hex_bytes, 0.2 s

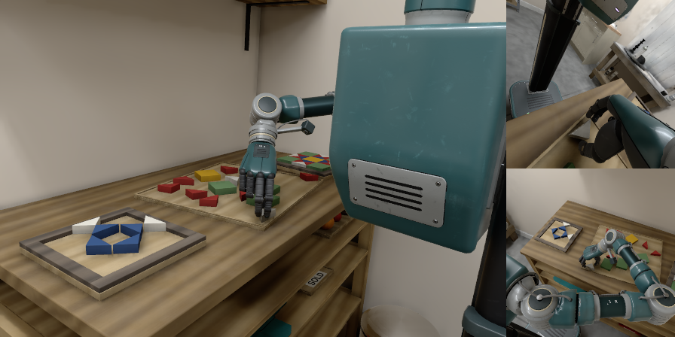R 38 294 784, -1 100 -3, -8 -3 -100, 44, tips 14 18 124, 24 76 126, 6 76 125, -10 40 66, -21 39 60. Base. Camera 330, 1 26 97, 100 -5 0

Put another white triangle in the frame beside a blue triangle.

8037FD8398008008008B4800800800800800800800800800800800800800800800800800800
